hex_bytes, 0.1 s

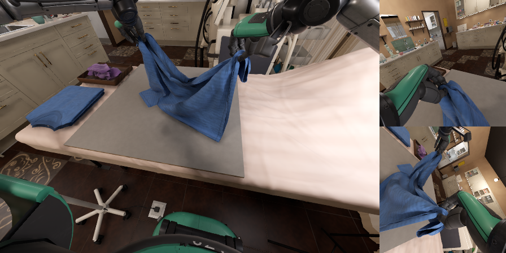R 150 172 421, 13 87 47, -67 -27 69, 2, tips 17 43 122, 21 60 125, 4 60 125, -12 56 122, -28 58 109. L -196 159 603, 13 85 50, 65 32 -69, 2, tips 14 -41 123, 21 -57 125, 4 -59 125, -12 -55 122, -28 -56 109. Base. Head 12 42. Camera 1266, -2 77 64, 100 3 0

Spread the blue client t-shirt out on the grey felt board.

74A8247E77C47B57A7FFF8008008008007F08048008008008008008008008008007D57D178682982D783FFC800800800800800800800800800800800800800800800800800800800800
